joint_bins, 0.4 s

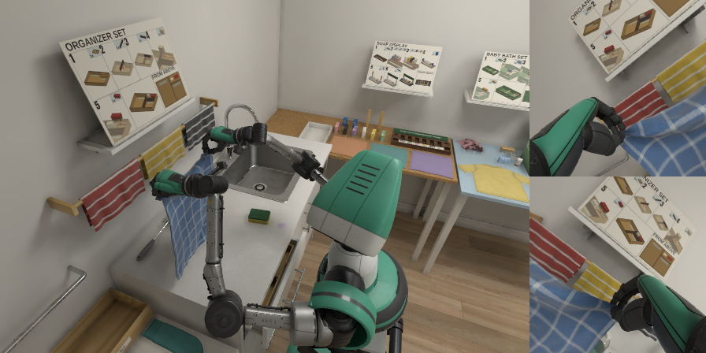R joints 110 34 -54 92 -137 86 -136, 617 -143 565, 57 -1 -82, 82 -1 57, 0, tips 16 43 122, 23 56 124, 6 54 124, -10 43 56, -22 42 51. L joints 101 24 -40 89 33 -92 36, 624 127 565, 56 -1 -83, -83 1 -56, 0, tips 16 -43 122, 23 -55 124, 6 -53 123, -11 -43 56, -22 -42 51. Torso joints 227. Base. Camera 79 692 1164, 29 -75 -59, -93 -36 1

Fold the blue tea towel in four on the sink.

122 135 128 141 136 137 133 0 128 128 128 128 128 128 128 128 128 128 128 128 128 128 128 120 132 129 140 133 115 132 0 128 128 128 128 128 128 128 128 128 128 128 128 128 128 128 128 128 128 128
